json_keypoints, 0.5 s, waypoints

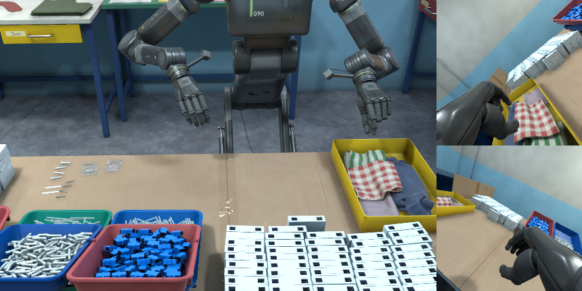R 448 -240 146, 31 32 -90, 91 16 38, 32, tips 15 23 124, 21 70 125, 4 71 125, -13 71 122, -28 73 109. L 540 228 148, 47 5 -88, -88 1 -47, 20, tips 15 -23 124, 15 -71 126, 6 -44 74, -10 -40 66, -22 -39 60. Base. Camera 1644 -238 808, -85 3 -53, 4 100 -1
{"right": {"points": [410.3, -277.6, 253.6, 424.2, -244.0, 136.3, 471.7, -235.4, 156.0], "thumb": [14.7, 23.2, 124.3], "index": [20.9, 70.0, 125.2], "middle": [4.0, 70.5, 125.4], "ring": [-12.6, 70.9, 121.9], "little": [-27.6, 72.8, 109.1]}, "left": {"points": [483.4, 221.0, 253.3, 522.4, 227.8, 138.3, 557.6, 227.3, 157.1], "thumb": [14.8, -22.6, 124.3], "index": [15.2, -70.9, 125.5], "middle": [6.4, -44.0, 74.2], "ring": [-9.9, -40.2, 66.1], "little": [-21.6, -39.4, 59.8]}, "base": [0.0, 0.0, 0.000]}

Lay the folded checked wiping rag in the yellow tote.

{"right": {"points": [410.1, -277.5, 253.6, 423.8, -243.8, 136.3, 471.4, -235.3, 155.9], "thumb": [14.8, 23.1, 124.3], "index": [20.9, 70.1, 125.1], "middle": [4.0, 70.7, 125.3], "ring": [-12.5, 70.5, 121.8], "little": [-27.5, 72.4, 109.1]}, "left": {"points": [473.0, 222.2, 295.0, 505.4, 220.8, 177.6, 542.9, 220.5, 195.3], "thumb": [14.8, -21.5, 124.3], "index": [14.4, -71.7, 125.5], "middle": [6.4, -43.7, 73.7], "little": [-21.4, -39.4, 59.9]}, "base": [0.0, 0.1, 0.000]}
